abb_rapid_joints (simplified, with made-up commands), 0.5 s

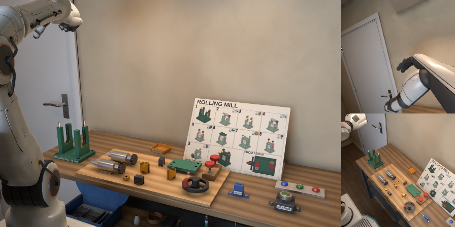R joints -24 -28 107 28 28 8, 494 319 593, 29 81 -51, 91 -7 41, 120, tips 22 -5 177, 33 134 178, 9 139 178, -14 57 94, -30 55 85. Torso joints 501. Base. Camera -454 -642 609, 87 41 -28, 43 -90 0
MoveAbsJ [-23.8,-27.7,106.9,27.8,28.1,8.3], v10, fine, tool0;
g_MoveTo 120.0;
Set_thumb [21.7,-5.2,176.5];
Set_index [33.4,133.7,177.9];
Set_middle [9.0,138.5,177.9];
Set_ring [-13.6,57.4,94.0];
Set_little [-30.2,55.0,84.6];
Set_torso [501.5];
Set_base [0.0,0.0,0.0];

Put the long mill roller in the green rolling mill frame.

MoveAbsJ [-25.9,-23.6,111.3,7.1,34.1,18.7], v300, fine, tool0;
g_MoveTo 77.1;
Set_thumb [21.7,18.1,176.5];
Set_index [33.4,110.7,178.0];
Set_middle [8.9,115.3,177.9];
Set_ring [-13.7,57.5,94.0];
Set_little [-30.0,55.0,84.3];
Set_base [-0.1,-0.2,0.0];
